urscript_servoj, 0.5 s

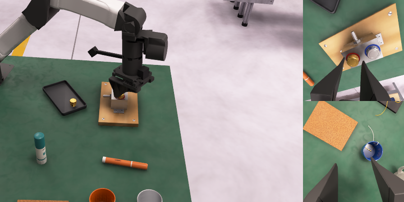R joints -22 -15 128 52 72 108, 347 -316 107, 34 19 -92, 77 -62 16, 75. L joints 7 44 55 77 88 -21, 489 260 74, 7 -5 -100, 47 88 -1, 39. Camera 613 -622 776, -2 77 -63, 99 12 11
servoj([-0.3808, -0.2602, 2.2341, 0.9058, 1.2599, 1.8817]) # right
rq_move(0) # right
servoj([0.1151, 0.7593, 0.9539, 1.3505, 1.5313, -0.3730]) # left
rq_move(122) # left

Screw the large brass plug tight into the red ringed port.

servoj([0.0567, 0.7398, 1.0095, 1.3263, 1.6037, 0.5852]) # left
rq_move(124) # left
